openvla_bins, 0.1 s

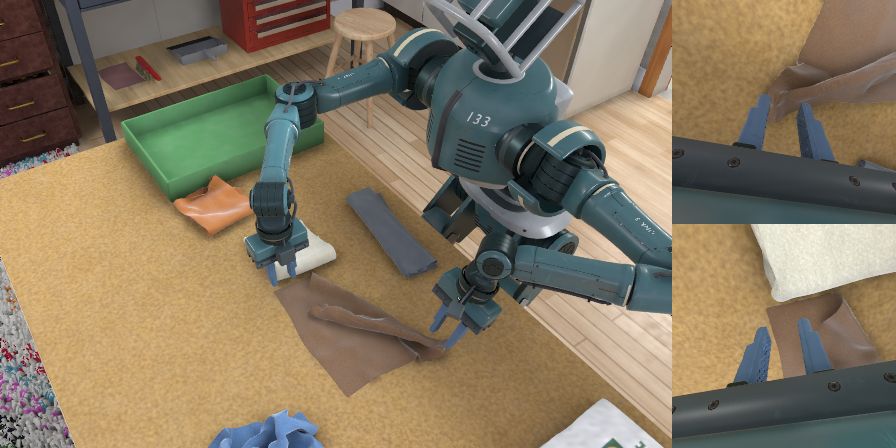R -108 103 1262, 4 70 71, 86 -38 33, 30. L 198 201 1155, -31 72 62, -63 -65 44, 30. Base. Camera 999, 1 -73 -69

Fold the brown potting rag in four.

128 128 128 128 128 128 70 126 128 126 129 121 117 69 128 128 128
